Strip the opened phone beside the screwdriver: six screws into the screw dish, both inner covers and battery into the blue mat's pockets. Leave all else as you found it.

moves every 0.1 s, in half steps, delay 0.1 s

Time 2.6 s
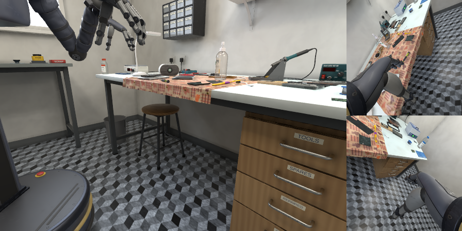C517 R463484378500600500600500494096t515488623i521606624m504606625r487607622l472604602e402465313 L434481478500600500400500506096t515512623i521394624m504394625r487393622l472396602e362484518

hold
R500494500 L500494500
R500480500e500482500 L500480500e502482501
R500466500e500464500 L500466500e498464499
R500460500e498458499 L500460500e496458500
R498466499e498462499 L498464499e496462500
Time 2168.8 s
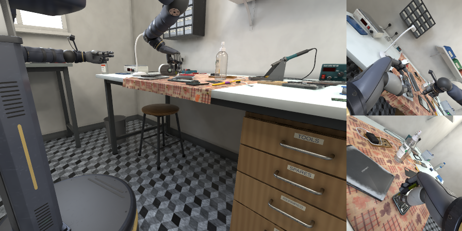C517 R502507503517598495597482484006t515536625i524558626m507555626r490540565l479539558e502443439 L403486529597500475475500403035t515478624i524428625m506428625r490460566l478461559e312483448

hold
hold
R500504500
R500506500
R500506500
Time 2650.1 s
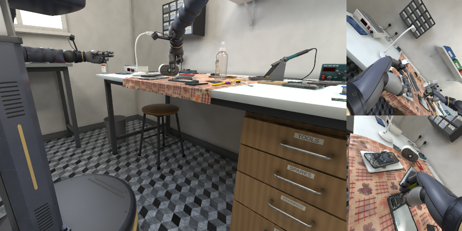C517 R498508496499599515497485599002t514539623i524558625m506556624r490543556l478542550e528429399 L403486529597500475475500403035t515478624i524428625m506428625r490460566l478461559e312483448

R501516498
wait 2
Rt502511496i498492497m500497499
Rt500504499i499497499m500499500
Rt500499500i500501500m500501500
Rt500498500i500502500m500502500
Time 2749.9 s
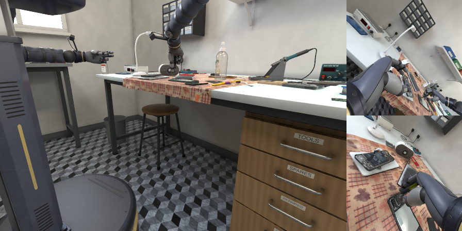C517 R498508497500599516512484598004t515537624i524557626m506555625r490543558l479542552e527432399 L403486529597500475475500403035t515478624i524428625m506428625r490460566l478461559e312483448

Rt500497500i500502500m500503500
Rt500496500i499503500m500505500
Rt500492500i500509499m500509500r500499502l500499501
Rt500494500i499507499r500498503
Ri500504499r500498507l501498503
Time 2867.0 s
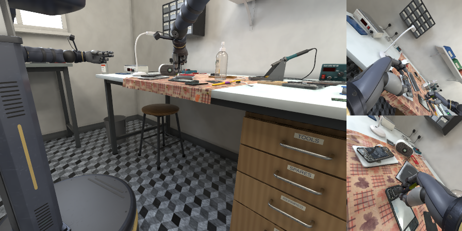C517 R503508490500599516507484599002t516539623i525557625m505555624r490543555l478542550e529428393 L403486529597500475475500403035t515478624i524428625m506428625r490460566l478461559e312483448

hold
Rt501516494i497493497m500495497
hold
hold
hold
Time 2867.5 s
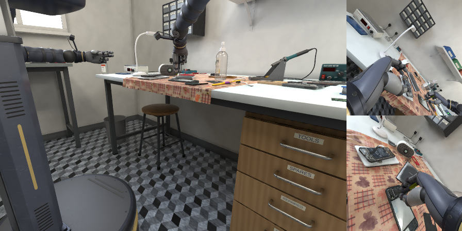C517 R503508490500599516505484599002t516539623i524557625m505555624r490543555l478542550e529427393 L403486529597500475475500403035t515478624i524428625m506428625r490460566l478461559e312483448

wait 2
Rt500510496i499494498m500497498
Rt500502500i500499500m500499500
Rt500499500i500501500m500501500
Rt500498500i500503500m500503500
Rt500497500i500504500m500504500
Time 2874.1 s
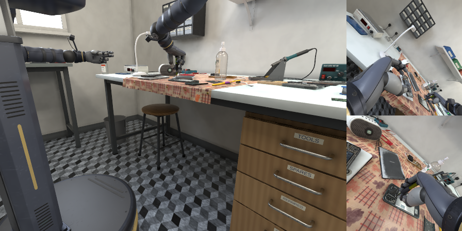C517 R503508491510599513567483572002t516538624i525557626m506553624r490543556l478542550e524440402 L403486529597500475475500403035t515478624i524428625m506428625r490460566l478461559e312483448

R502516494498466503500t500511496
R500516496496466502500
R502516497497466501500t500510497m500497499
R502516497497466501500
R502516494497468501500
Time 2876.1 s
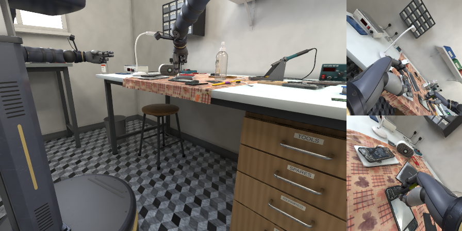C517 R503508491500599516505484599004t516537624i525558626m506554625r490543556l478542550e529427393 L403486529597500475475500403035t515478624i524428625m506428625r490460566l478461559e312483448

Rt500496500i499504500m500504500
Rt500493500i500508499m500511500r500499502l500499501
Ri499506499m500511500r500497503l501498505
Rr500498506l500498504
Rm500503500r500499504l501498506
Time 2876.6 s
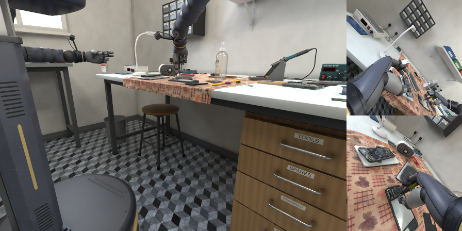C517 R503508491500599516505484599021t516529624i524566625m506565625r490540558l478540553e529427393 L403486529597500475475500403035t515478624i524428625m506428625r490460566l478461559e312483448

Rt499499500m500500501r500500503
Rr500500502l501499504
R502512497r500500502
R501512498497510501500r500500502
R500510500497528501500r500500502
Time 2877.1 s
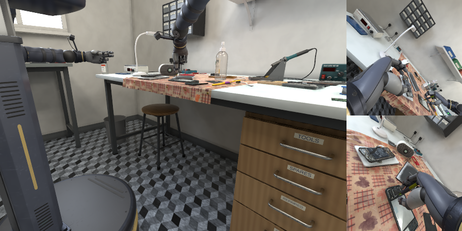C517 R503508490500599516506484599023t515528624i524566625m506566626r490540563l479539559e529427393 L403486529597500475475500403035t515478624i524428625m506428625r490460566l478461559e312483448

R497510498499548502500r500500502
R497510498500566500500
R496510500498576499500e480548542
R494510501497578501500e475542560
R496510502497580501500e468544568
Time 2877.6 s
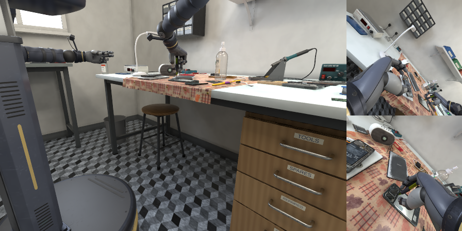C517 R503508491508599514557484581023t515528624i524566625m506566626r490540565l479539559e526437397 L403486529597500475475500403035t515478624i524428625m506428625r490460566l478461559e312483448

R497510501498580499500e462546571
R497510501498580499500e455546573
R496510502498580499500e451542573
R496510502497572501500
R496510502497556501500i500499500
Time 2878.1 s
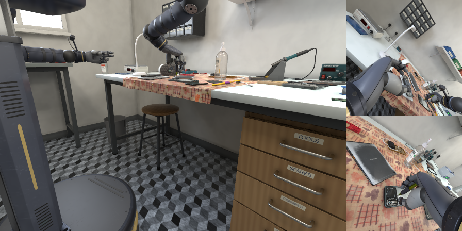C517 R503508491515599506597484521023t515528624i524566625m506566626r490540566l479539559e516448415 L403486529597500475475500403035t515478624i524428625m506428625r490460566l478461559e312483448

R497510501498536499500
R498510499498518499500
hold
R501510498499500502500
hold
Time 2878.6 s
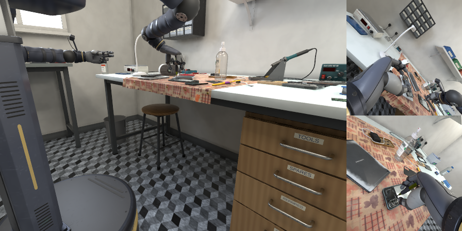C517 R502508492516599502599484498023t515528624i524565625m506566626r490540566l479539559e510452423 L403486529597500475475500403035t515478624i524428625m506428625r490460566l478461559e312483448

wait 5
R498510499
Rt500503500i500497500m500495499
Rt500504500i500496500
R500510500m500495500
Rt500504500i500496500m500496500
Rt500503500i500496500m500496500
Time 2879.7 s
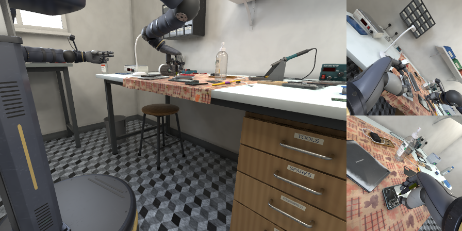C517 R502508492516599502599484498015t515532624i524562625m506562625r490540566l479539559e510452423 L403486529597500475475500403035t515478624i524428625m506428625r490460566l478461559e312483448

Rt500503500i500496500m500495500
Rt500504500i500496500
Ri500501500
Rt500503499i499498499m500499499
Rt501509496i499495498m500496497r500501498l500501498
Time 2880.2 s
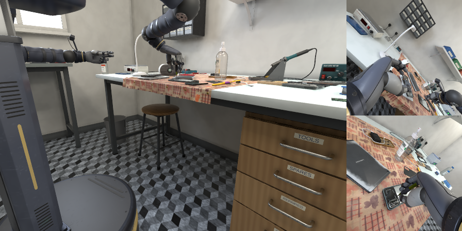C517 R502508492516599502599484498007t515536624i524559626m506557626r490540566l479539559e510452423 L403486529597500475475500403035t515478624i524428625m506428625r490460566l478461559e312483448

Rt502515494i498491497m500493496r500500497l501500497
Rt502515494m500493496l501500497
Ri498491497m500493497r500500497l501500497
R499512497r500500497
R499516497t501514495l500500498
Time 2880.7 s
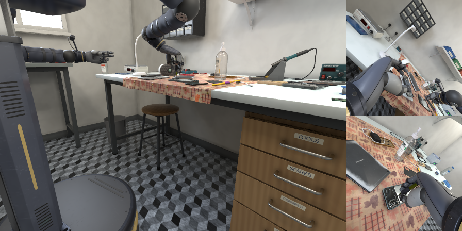C517 R502508492516599502599484498004t515538623i523558625m506555624r490540562l479539556e510452423 L403486529597500475475500403035t515478624i524428625m506428625r490460566l478461559e312483448

R499516497499496502500r500500497l500500498
R499516497499490502500
R500516496497486501500
R500516496497484501500r500501498l500501498
R500516496499480502500
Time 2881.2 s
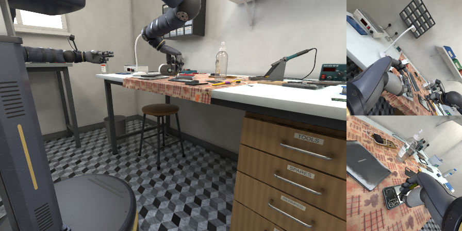C517 R502508491516599503599484504004t515538623i523558625m506555624r491540559l479539553e511452421 L403486529597500475475500403035t515478624i524428625m506428625r490460566l478461559e312483448

R500516496498476503500e517488480
R500516496496472502500r499501499l500501499
R500516496497470501500
R502516494499468502500
R502516494499466502500m499495498r500502499l500501500
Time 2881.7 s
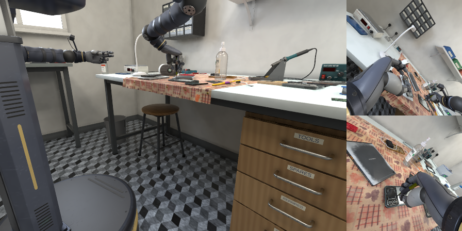C517 R502508491515599506595484527003t516538623i523558625m506555624r490541557l478541551e515448416 L403486529597500475475500403035t515478624i524428625m506428625r490460566l478461559e312483448

R502516494497464501500
R502516494497464501500
R502516494496466502500
R502516494496466502500e518480471
R502516494497466501500t500515495i498490497
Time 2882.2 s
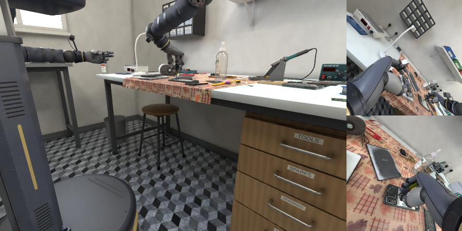C517 R502508491512599511582484556003t516538623i523558625m505554624r490543556l478542551e521444407 L403486529597500475475500403035t515478624i524428625m506428625r490460566l478461559e312483448

R502516494499466502500
R502516494499464502500
R503516495497464501500i498488496m500495499
R502516497497466501500
R502516497497466501500
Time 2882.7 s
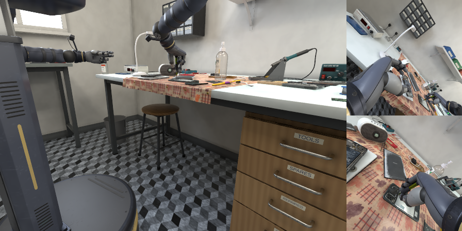C517 R503508491509599514559483579002t515539623i523558626m505554624r490543556l478542551e525439399 L403486529597500475475500403035t515478624i524428625m506428625r490460566l478461559e312483448

R503516495497466501500
R503516495497466501500t500513495i498490496m500497498e509478482
R503516495496466502500t500512496
R504516498498468503500t500511496i499491497m501498499
R502516497499472502500
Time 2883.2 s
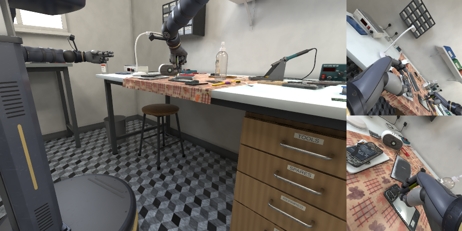C517 R503508491504599516531484594002t515538623i524558626m505553624r490543556l478542551e528433394 L403486529597500475475500403035t515478624i524428625m506428625r490460566l478461559e312483448

R502516497497476501500t500513496i498490497
R502516497497478501500t500512496i498491497
R500516496497482501500
R500516496497486501500t501509497i498493497m500498499
R502516497497488501500t501508498i498494498
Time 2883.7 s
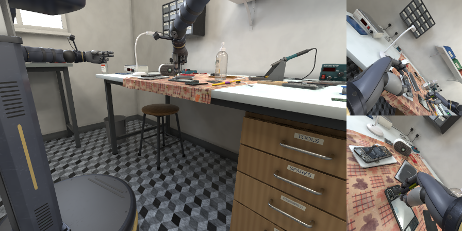C517 R503508491501599516510484598002t514538624i525557626m506554625r490543556l478542551e529429392 L403486529597500475475500403035t515478624i524428625m506428625r490460566l478461559e312483448

Rt501507498i498495498m500498499
Rt501506498
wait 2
R499512497t501503499i499497499m500499500
R499510497t500501500i500500501m500500501
R500508500t500499500i500502500m500502500
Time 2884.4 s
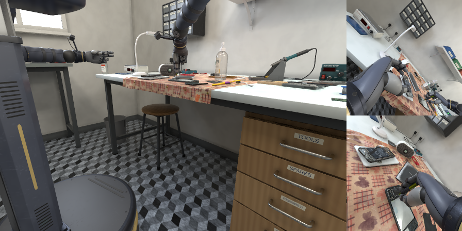C517 R503508491500599516505484599004t514537624i524558626m506555625r490543556l478542551e529427393 L403486529597500475475500403035t515478624i524428625m506428625r490460566l478461559e312483448

R500506500499502502500t500497500i500503500m500503500
R498506499499518502500t500496500i500504499m500505500
R497508498497538501500t500492500i500507500m500510500r500499502l500499501e493530503
R495508497498558499500m500510500r500497503l500500503e489540514
R496506500500572500500t501495500i499503500m500506500r500499505l500499503e482548531
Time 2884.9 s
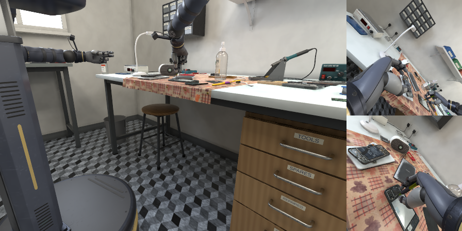C517 R503508491502599515524485596017t514531624i525564626m506563625r490542557l478541552e529430393 L403486529597500475475500403035t515478624i524428625m506428625r490460566l478461559e312483448

R494508501500578500500r500499503l501498506
R496508502498580499500m500499500r500501505
R496506502498580499500r500499505l500500503e466544571
R496506502498580499500l500500502
R496508502498580499500r500500502
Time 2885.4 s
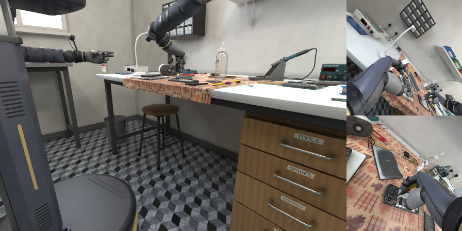C517 R503508491512599510582484555023t515528624i524566626m506566625r490541564l478540558e522442406 L403486529597500475475500403035t515478624i524428625m506428625r490460566l478461559e312483448

R496506502499576502500r500500501e450536570
R496506502497564501500l501500501
R499506502498548499500
R497506501498526499500
hold
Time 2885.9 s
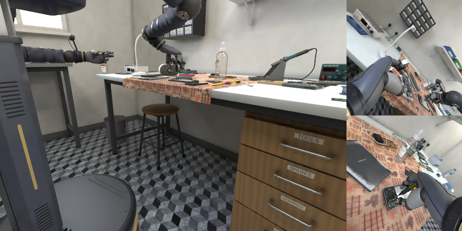C517 R502508492515599502599485501023t515528624i524566626m506566625r490540566l479539559e511451422 L403486529597500475475500403035t515478624i524428625m506428625r490460566l478461559e312483448

R501506498500502500500
R501506498
hold
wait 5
R500506500499500502500t500503500i500495500m500496500
Rt500504500i500494500m500495500
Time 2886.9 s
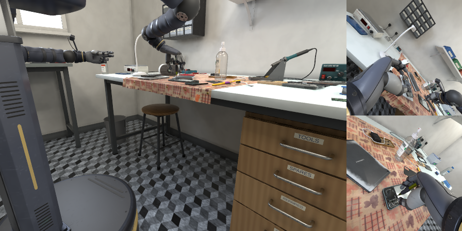C517 R502508492516599501599484499023t515528624i524565626m506566625r490540566l479539560e510452423 L403486529597500475475500403035t515478624i524428625m506428625r490460566l478461559e312483448

Ri500494500m500495500
Rt500504501i500494500m500495500
Rm500495500
Rt500504500i500499499m500496500
Rt500502499i500497499m500499499
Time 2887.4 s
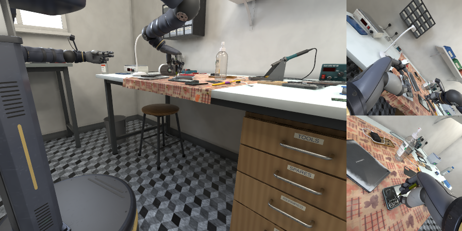C517 R502508492515599501599485499010t515533625i524558626m506558626r490540566l479539560e510452423 L403486529597500475475500403035t515478624i524428625m506428625r490460566l478461559e312483448

Rt501506498i499494498m500498498r500500499l500500499
Rt501511496i498491498m500495497r500500497l500500497
Rt502517494i498489496m499492496
Rr500500497
R498510499i498489496r500500497l501501498
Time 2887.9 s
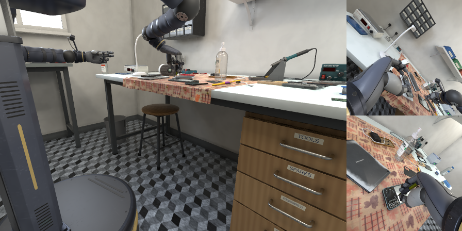C517 R502508492515599501599485499003t515538623i524556626m506555624r490540563l479539557e510452423 L403486529597500475475500403035t515478624i524428625m506428625r490460566l478461559e312483448

R499512497m500495498l501501498
R499512497499496502500r500500497l500501498
R499512497499490502500t502515494m500494497r500500497l500500498
R500512496497486501500
R500512496497484501500m500493497r500501497l500500498
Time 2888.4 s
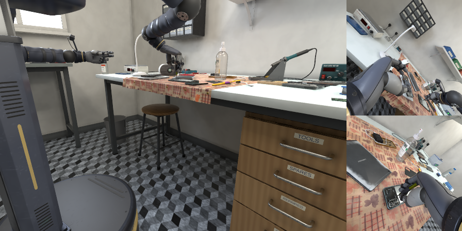C517 R502508492515599502599485503002t515538623i525556626m505554624r490540559l479540554e510451422 L403486529597500475475500403035t515478624i524428625m506428625r490460566l478461559e312483448

R500512496499480502500
R500512496499476502500e517488480
R502512494497472501500r499501499l500501499e520486480
R500512496497470501500e521488475
R500512496499468502500e519488470
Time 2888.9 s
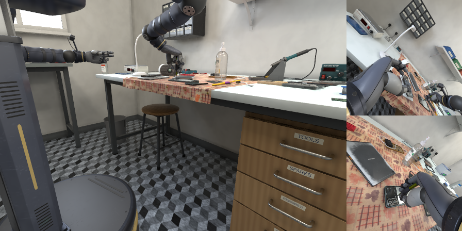C517 R502508491515599505596484524002t516538623i525556626m506554624r490542556l478541552e515449418 L403486529597500475475500403035t515478624i524428625m506428625r490460566l478461559e312483448

R502512494499466502500e521486468
R502512494497466501500
R500512496497466501500
R500512496499464502500
R502512494499464502500
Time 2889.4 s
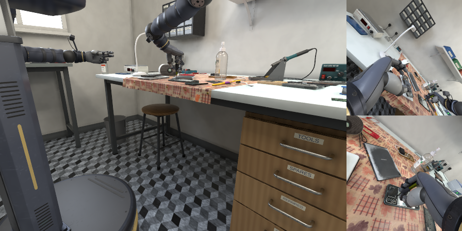C517 R502508491513599510583484553001t516538623i525556626m506554624r490542556l478542552e520444410 L403486529597500475475500403035t515478624i524428625m506428625r490460566l478461559e312483448

R502512494499466502500
R500512496497466501500
R500512496497466501500e515478474
R502512497499466502500
R502512497499464502500
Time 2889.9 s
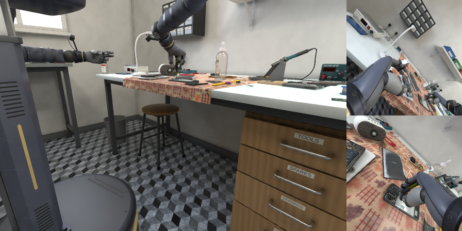C517 R503508491509599513562484577001t517538623i525556626m506553623r490542556l478542552e524439401 L403486529597500475475500403035t515478624i524428625m506428625r490460566l478461559e312483448

R503512495497464501500
R502512497497466501500t499515494i497489496m500496498r500501499l500500499
R502512497499466502500
R502512497499466502500
R502512497500468500500
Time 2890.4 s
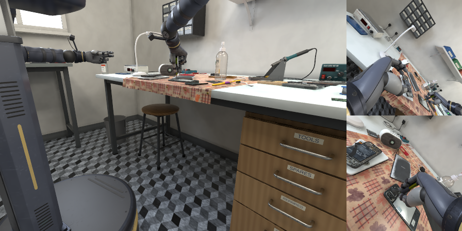C517 R503508491504599515534484593001t517538623i525556626m506553624r490543555l478542551e527434394 L403486529597500475475500403035t515478624i524428625m506428625r490460566l478461559e312483448

R504512498500472500500
R504512498497476501500
R502512497497478501500e504480505
R502512497497482501500
R504512498497486501500t499514495i497490496
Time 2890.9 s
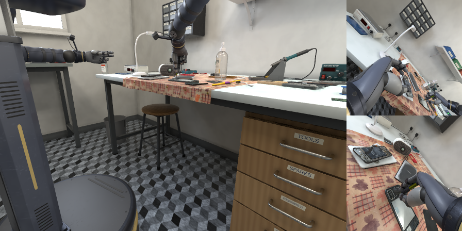C517 R503508491501599516511484598001t516539623i525556626m506553624r490543555l478542551e529429393 L403486529597500475475500403035t515478624i524428625m506428625r490460566l478461559e312483448

R504512498499490502500
R502510497500494500500
hold
R501512498
hold
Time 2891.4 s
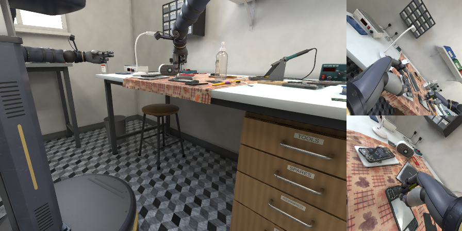C517 R503508491500599516505484599001t516538623i525556626m506553624r490543555l478542551e529427393 L403486529597500475475500403035t515478624i524428625m506428625r490460566l478461559e312483448

Rt499513495m500496498
Ri497491497
hold
Rt500514495m500495498
hold
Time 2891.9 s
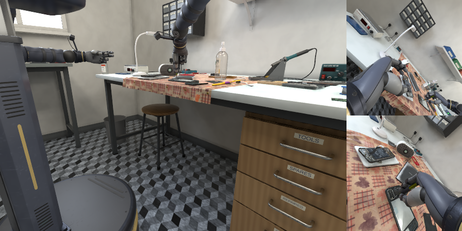C517 R503508491500599516505484599001t516538623i524556626m505554624r490543555l478542551e529427393 L403486529597500475475500403035t515478624i524428625m506428625r490460566l478461559e312483448

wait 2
Rt499512495
R502512497497500501500t500509497i498493498m500497499
R502510497t500503499i499498499m500499499
R501508498t500499500i500501500m500501500
Rt500498500i500502500m500502500
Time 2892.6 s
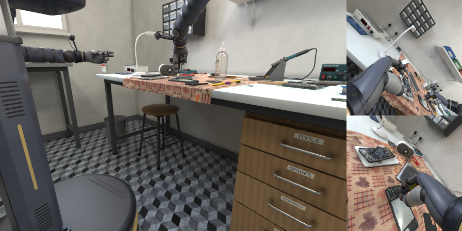C517 R503508491499599516505484599002t516538623i524556626m505554624r490543555l478542551e529427393 L403486529597500475475500403035t515478624i524428625m506428625r490460566l478461559e312483448

R501506498498502499500t500497500i500503500m500503500
R498506499498518499500t500496500i500504499m500505500
R498506499499538502500t500492501i500509499m500510501r500499504l501499504
R497506498499558502500t500494501i499507499m501508501l500499503
R496506500498572499500i499504500r500498507l501498506e484546532
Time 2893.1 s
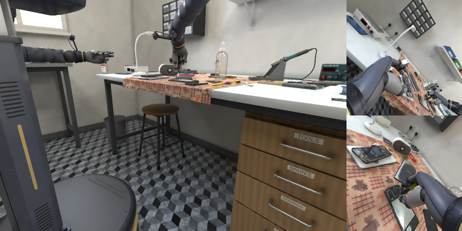C517 R503508491501599515519485597014t516533624i525562626m505560624r490542556l478541551e529430393 L403486529597500475475500403035t515478624i524428625m506428625r490460566l478461559e312483448

R494506501498578499500t500498500r500499503l500499503
R496506502500580500500i500499500
R496506502500580500500r500500502l500500502e464544570
R496506502498580499500
R496506502498580499500
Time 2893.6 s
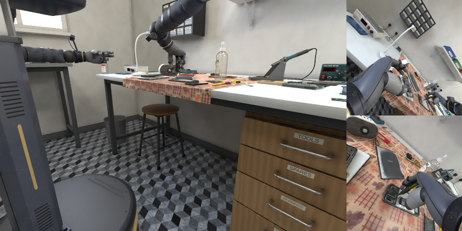C517 R503508491511599511578485561022t516528624i524566625m506565625r490541562l478539557e522442406 L403486529597500475475500403035t515478624i524428625m506428625r490460566l478461559e312483448

R496506502498576499500r500500502l501500502e451536573
R496506502498564499500r500500502
R498506503498548499500
R499506502497528501500r500500501
hold
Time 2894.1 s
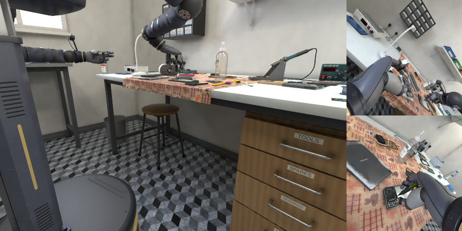C517 R502508492515599502599484503023t516528624i524566625m506565625r490541565l479539560e511451422 L403486529597500475475500403035t515478624i524428625m506428625r490460566l478461559e312483448

hold
hold
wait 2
Rt499504500i500495500m500496500
hold
Rt500504500i500495500m500496500
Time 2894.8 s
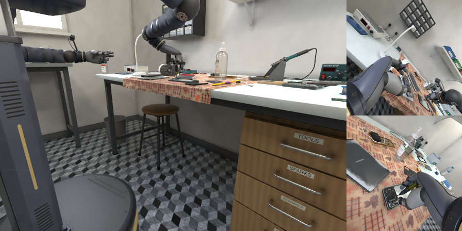C517 R502508492515599501599485499019t515530624i524564625m506564625r490540566l479539560e510451423 L403486529597500475475500403035t515478624i524428625m506428625r490460566l478461559e312483448

Rt500504500i500495500m500496500
Rt500504500i500495500m500496500
Rt500504500i500495500m500495500
Rt500504500i500499499
Rt500503499i499497499m500499500
